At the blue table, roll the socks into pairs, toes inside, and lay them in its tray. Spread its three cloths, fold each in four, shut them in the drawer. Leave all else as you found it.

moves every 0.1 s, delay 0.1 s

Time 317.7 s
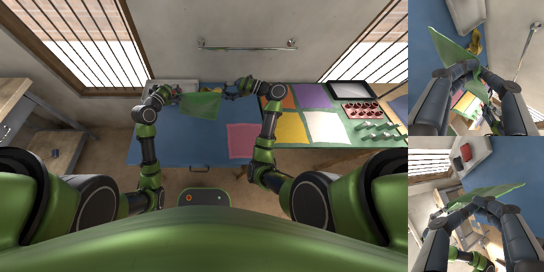C564 R527629372430565531559576475000t500495643i512503644m488507645e567649277 L470630371535564568528423557000t500507646i512496646m488494647e450655252 E500563

hold
hold
hold
hold
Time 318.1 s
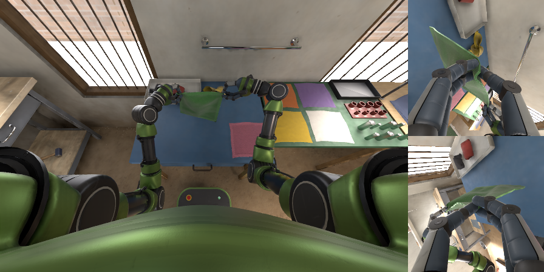C564 R530631378430564531559577474000t500495643i512503644m488507645e565650282 L472631377535564568529423557000t500507646i512496646m488494647e448656257 E500563

hold
hold
hold
hold
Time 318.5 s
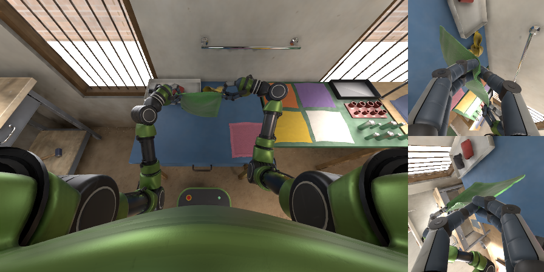C564 R528630377430564531559577474000t500495643i512503644m488507645e564650281 L470631376535564568529423557000t500507646i512496646m488494647e447656256 E500563

hold
hold
hold
hold
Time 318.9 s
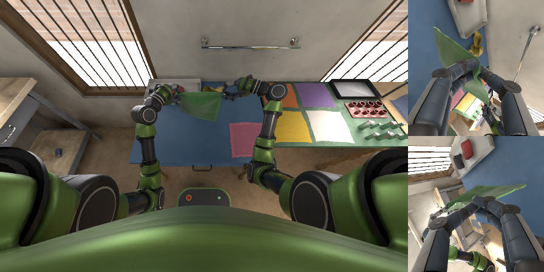C564 R528631377430564531559577474000t500495643i512503644m488507645e564650281 L470631376535564568529423557000t500507646i512496646m488494647e447656256 E500563

hold
hold
hold
hold
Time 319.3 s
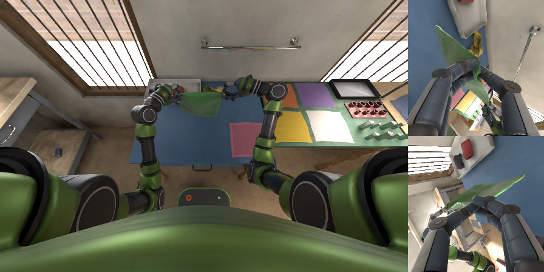C564 R528631377430564531559577474000t500495643i512503644m488507645e564650281 L471631376535564568529423557000t500507646i512496646m488494647e447656256 E500563

hold
hold
hold
hold
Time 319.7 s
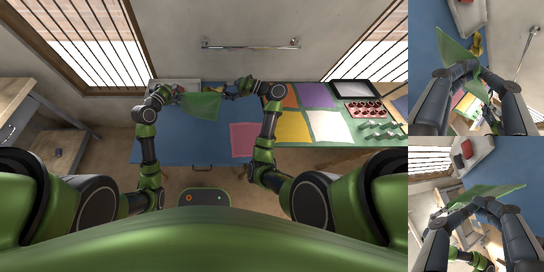C564 R528631377430564531559577474000t500495643i512503644m488507645e564650281 L471631376535564568529423557000t500507646i512496646m488494647e447656256 E500563

hold
hold
hold
hold
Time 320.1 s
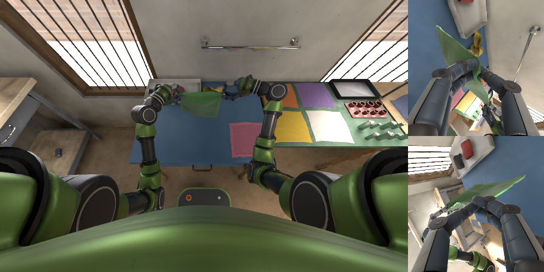C564 R528631377430564531559577474000t500495643i512503644m488507645e564650281 L471631376535564568529423557000t500507646i512496646m488494647e447656256 E500563

hold
hold
hold
hold
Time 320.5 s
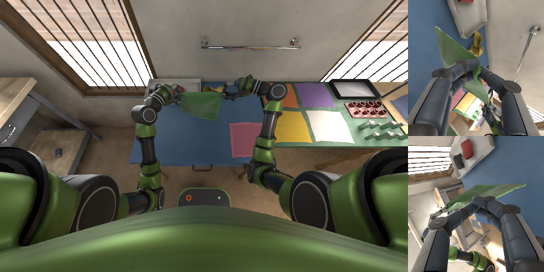C564 R528631377430564531559577474000t500495643i512503644m488507645e564650281 L471631376535564568529423557000t500507646i512496646m488494647e447656256 E500563

hold
hold
hold
hold
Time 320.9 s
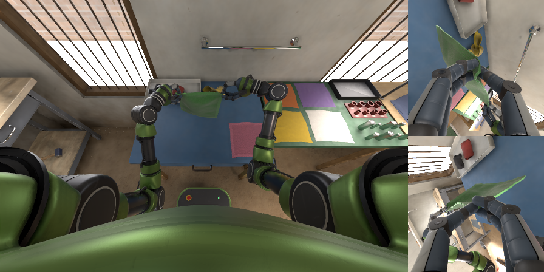C564 R528631377430564531559577474000t500495643i512503644m488507645e564650281 L471631376535564568529423557000t500507646i512496646m488494647e447656256 E500563

hold
hold
hold
hold
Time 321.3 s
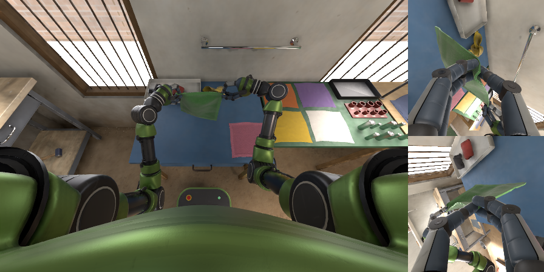C564 R528631377430564531559577474000t500495643i512503644m488507645e564650281 L471631376535564568529423557000t500507646i512496646m488494647e447656256 E500563

hold
hold
hold
hold
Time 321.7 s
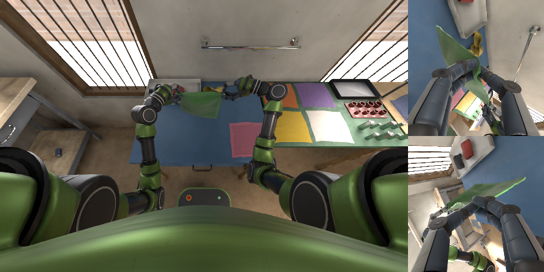C564 R528631377430564531559577474000t500495643i512503644m488507645e564650281 L471631376535564568529423557000t500507646i512496646m488494647e447656256 E500563

hold
hold
hold
hold
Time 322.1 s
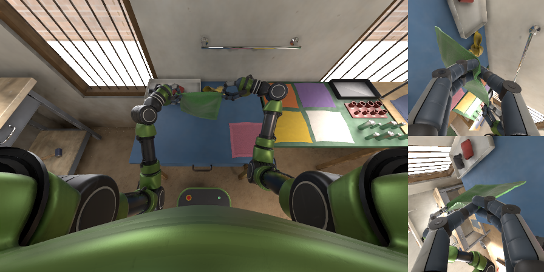C564 R528631377430564531559577474000t500495643i512503644m488507645e564650281 L471631376535564568529423557000t500507646i512496646m488494647e447656256 E500563

hold
hold
hold
hold
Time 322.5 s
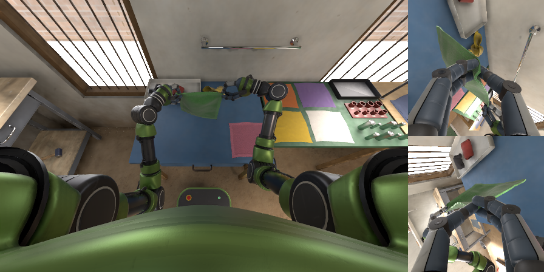C564 R528631377430564531559577474000t500495643i512503644m488507645e564650281 L471631376535564568529423557000t500507646i512496646m488494647e447656256 E500563

hold
R501500508 L501500508
R502501517500501500500 L502501517
R503503524 L503502524
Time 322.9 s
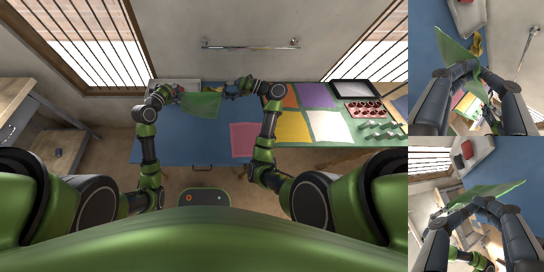C564 R528631379430564531559577474000t500495643i512503644m488507645e564650282 L471631378535564568529423557000t500507646i512496646m488494647e447656257 E500563

R503504525500501499500 L503503526
R503504524500501499500 L503503525500500501500
R503503523500502499500 L503503524
R503504521 L503503522499501501500
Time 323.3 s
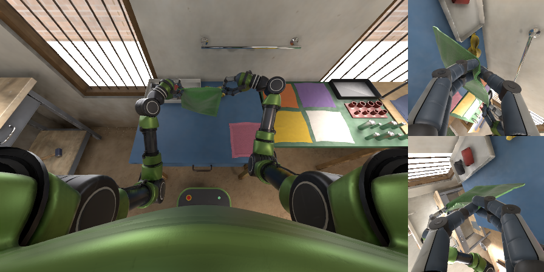C564 R529632388431565532559576473000t500495643i512503644m488507645e565647288 L472632387535565568529424557000t500507646i512496646m488494647e447655264 E500563

R503504521500502499500 L503504521
R503505519 L503504520
R503505518500502499500 L503506519
R502506516500502499500 L502506517
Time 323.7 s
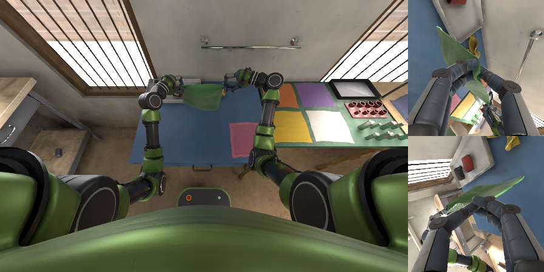C564 R531634395432565533559576472000t500495643i512503644m488507645e565644293 L473634395535566567530424558000t500507646i512496646m488494647e447654271 E500563

R502506514500502499500 L501506515
R502507511500502499500 L501506512499500500500
R502507509 L501507510
R501508507500502499500 L501508508499500501500
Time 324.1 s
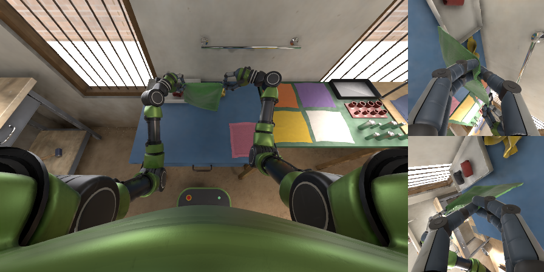C564 R532637400433566534559575470000t500495643i512503644m488507645e566643296 L474637400535566566531425559000t500507646i512496646m488494647e447653275 E500563

R501508504500502499500 L501507506
R501509501 L500508502
R501509497499501499500 L500509498
R500510491 L500510493499501501500
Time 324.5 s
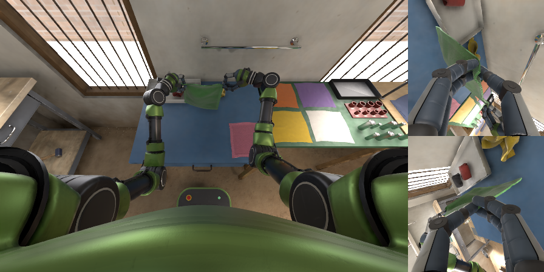C564 R532640402435567535559574469000t500495643i512503644m488507645e566643296 L474640402535567566531425559000t500507646i512496646m488494647e448652276 E500563

R500511485 L500511487
R500512479499500499500 L500511481499500501500
R500513476 L500513476
R499513474499500498500 L500513474499500500500
